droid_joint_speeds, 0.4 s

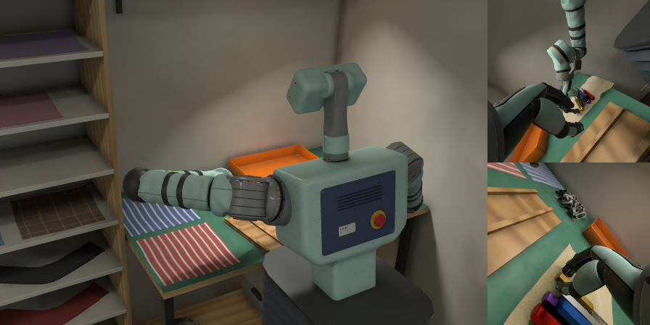R joints 28 44 -44 134 47 -107 94, 397 -145 19, 0 0 -100, 100 10 0, 19, tips 13 24 104, 18 55 105, 4 56 105. L joints 78 59 -85 122 109 -20 -29, 375 0 107, -2 -37 -93, 3 93 -37, 30, tips 13 -18 104, 18 -61 106, 4 -61 105. Torso joints 197. Base. Camera -899 811 1013, 78 -44 -44, -49 -87 2

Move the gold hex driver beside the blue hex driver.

[-0.01, 0.00, -0.02, -0.02, -0.04, 0.04, -0.02, 0.74, 0.000, 0.000, 0.000, 0.000, 0.000, 0.000, 0.000, 0.000, 0.000, 0.00, 0.00, 0.00, 0.00, 0.00, 0.00, 0.00, 0.63, 0.000, 0.000, 0.000, 0.000, 0.000, 0.000, 0.000, 0.000, 0.000, 0.000, 0.000, 0.000, 0.000]
